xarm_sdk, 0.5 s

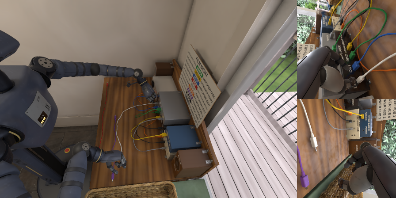R 455 -206 96, 34 -53 -78, 86 51 2, 16, tips 15 25 124, 15 69 125, 6 44 74, -10 40 66, -21 39 59. L 685 256 81, 59 -2 -80, -6 100 -7, 11, tips 19 -29 125, 16 -66 126, 7 -43 65, -10 -43 58, -22 -41 52. Base. Camera 501 -439 870, 14 66 -74, 99 -12 9
right.set_servo_cartesian([455.5, -206.3, 95.8, 178.2, 39.2, 119.6])
right.set_gripper_position(142)
right.move_thumb(15.3, 25.1, 124.0)
right.move_index(15.4, 68.6, 125.4)
right.move_middle(6.3, 43.7, 73.9)
right.move_ring(-9.7, 40.2, 65.9)
right.move_little(-20.9, 38.8, 59.4)
left.set_servo_cartesian([685.4, 256.0, 81.5, -175.2, 36.1, -173.4])
left.set_gripper_position(96)
left.move_thumb(18.6, -28.7, 124.8)
left.move_index(15.6, -65.7, 125.8)
left.move_middle(6.7, -43.4, 65.3)
left.move_ring(-10.1, -43.1, 57.8)
left.move_little(-22.3, -41.4, 52.3)
base.move(0.0, 0.0, 0.0)

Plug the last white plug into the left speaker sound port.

right.set_servo_cartesian([448.1, -207.1, 95.9, 178.4, 38.9, 129.3])
right.move_thumb(15.4, 24.7, 124.8)
right.move_index(15.3, 68.2, 125.4)
right.move_middle(6.2, 43.8, 74.2)
right.move_ring(-9.7, 40.2, 66.1)
right.move_little(-20.7, 38.9, 59.4)
left.set_servo_cartesian([643.0, 209.8, 125.9, -166.0, 22.8, -154.8])
left.set_gripper_position(125)
left.move_thumb(15.9, -26.1, 124.7)
left.move_index(15.1, -67.7, 125.8)
left.move_middle(6.3, -43.7, 72.7)
left.move_ring(-10.0, -40.6, 64.1)
left.move_little(-20.9, -38.4, 57.7)
base.move(0.2, 0.0, 0.0)
